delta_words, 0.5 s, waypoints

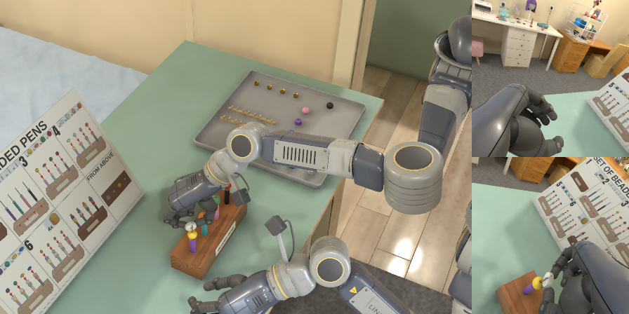R -93 994 817, -3 100 -1, -99 -3 -13, 5, tips 17 32 107, 18 60 107, 6 44 66, -10 42 58, -22 41 53. L -59 952 628, -68 57 46, 56 0 83, 25, tips 15 -27 124, 21 -66 125, 4 -67 125, -12 -67 122, -27 -69 109. Base. Camera 1111, 0 70 72, 100 0 0

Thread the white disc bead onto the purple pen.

R right 15 up 55 away 45 close 4t501502499i501496499m500500502r501500501l501499501 L right 0 tipaway 0 open 1t500500500i500499500m500500500r500500500l500500500 B500500500
